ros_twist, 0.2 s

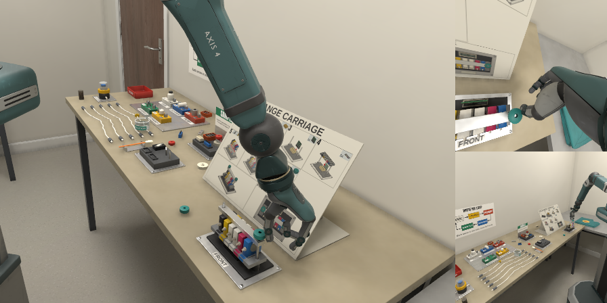R 87 -597 96, 0 23 -97, 1 -97 -23, 18, tips 15 27 123, 15 76 125, 6 44 74. Base. Camera -479 -528 541, 90 8 -42, 12 -99 7

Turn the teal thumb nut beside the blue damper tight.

twist: {linear: {x: -0.016, y: 0.048, z: -0.001}, angular: {x: 0.00, y: 0.00, z: 0.00}}
gripper: {position: 0.025}
thumb: {thumb_x: -0.010, thumb_y: -0.020, thumb_z: 0.001}
index: {index_x: 0.000, index_y: 0.000, index_z: 0.000}
middle: {middle_x: 0.000, middle_y: 0.000, middle_z: 0.000}
cmd_vel: {linear: {x: 0.000, y: 0.000}, angular: {z: -0.01}}
